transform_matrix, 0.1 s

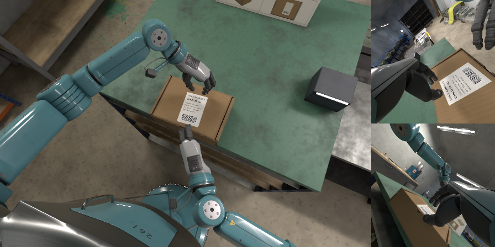R 375 -30 118, 58 37 -73, 62 39 68, 34, tips 15 22 124, 21 72 126, 4 71 125. L 543 -8 124, -6 -5 -100, -10 99 -4, 26, tips 15 -26 124, 21 -67 125, 4 -67 126. Base. Camera 243 -131 707, 28 19 -94, 36 -93 -8
right matrix: -0.535 0.617 0.578 0.375 0.845 0.388 0.368 -0.030 0.003 0.685 -0.729 0.118; gripper: 0.034; thumb: 0.015 0.022 0.124; index: 0.021 0.072 0.126; middle: 0.004 0.071 0.125
left matrix: -0.993 -0.103 -0.064 0.543 -0.100 0.994 -0.048 -0.008 0.068 -0.041 -0.997 0.124; gripper: 0.026; thumb: 0.015 -0.026 0.124; index: 0.021 -0.067 0.125; middle: 0.004 -0.067 0.126
base: 0.000 0.000 0.000

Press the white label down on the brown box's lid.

right matrix: -0.550 0.596 0.585 0.367 0.835 0.385 0.392 -0.007 0.008 0.704 -0.710 0.084; thumb: 0.015 0.023 0.124
left matrix: -0.993 -0.103 -0.064 0.543 -0.100 0.994 -0.048 -0.008 0.068 -0.042 -0.997 0.123
